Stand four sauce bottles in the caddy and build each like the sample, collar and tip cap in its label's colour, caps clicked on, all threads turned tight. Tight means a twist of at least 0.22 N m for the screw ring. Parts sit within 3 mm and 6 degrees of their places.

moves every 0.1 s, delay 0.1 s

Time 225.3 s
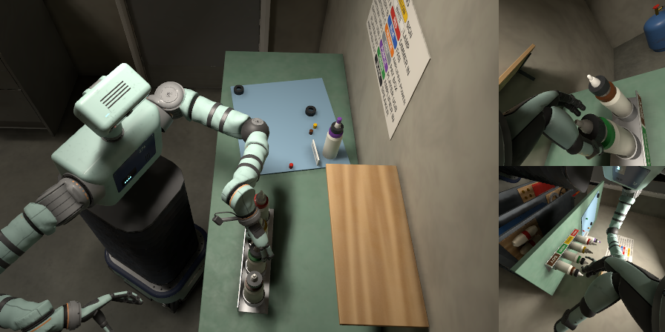C557 R424768306576553462544500590081t513490603i518589604m503590605e317760328 L508778359500600500436500577058t512496605i521425605m505426605e507754448

L507464517500506500500
L513469532500507500500
L518477543500508500500
L520484548500507500500e510504541
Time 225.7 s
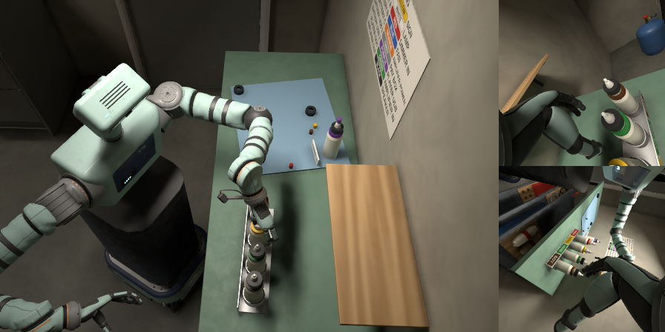C557 R424768306576553462544500590081t513490603i518589604m503590605e317760327 L514765370500600500444500583058t512496605i521425605m505426605e511749459

L520490549500506500500
L520495550500506500500
L519500550501505501500
L519504551501504501500
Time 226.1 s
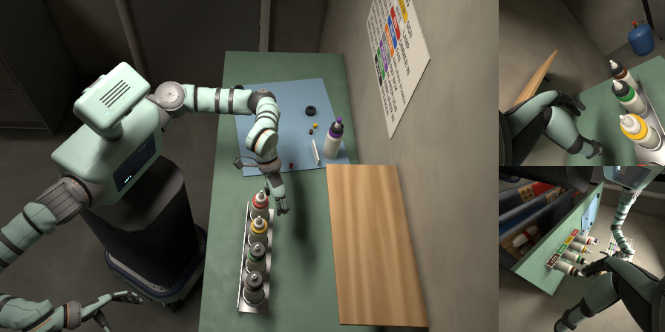C557 R424768307576553462544500590081t513490603i518589604m503590605e317760328 L523763392501600499452501588058t512496605i521425605m505426605e514751479

L519507550501504501500
L519509550501503500500e493512543
L519511550501502500500
L518514550501502501500
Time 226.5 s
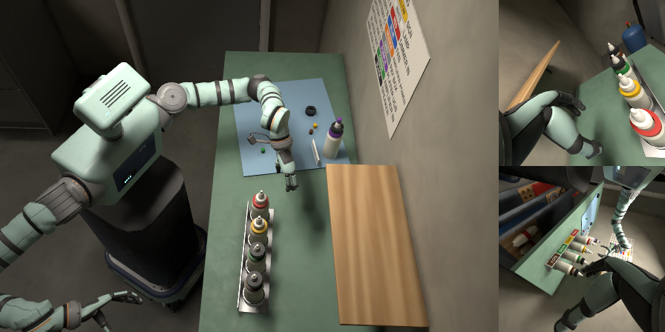C557 R424768307576553462544500590081t513490603i518589604m503590605e317760328 L532767413501600500456501590058t512496605i521425605m505426605e511756500

L517515549
L517516549500501500500
L516517548e481508535
L515518547501499500500e481507531
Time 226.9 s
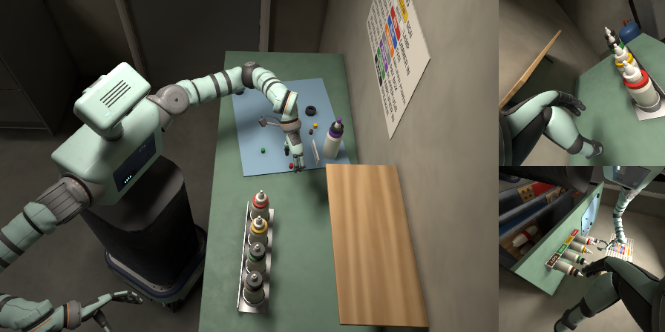C557 R424768307576553462544500590081t513490603i518589604m503590605e317760327 L540775437500600499458501591058t512496605i521425605m505426605e503759518

L516519547501498500500e480504529
L515519547501498500500e479504527
L514519547501497500500e480505523
L514520548501497500500
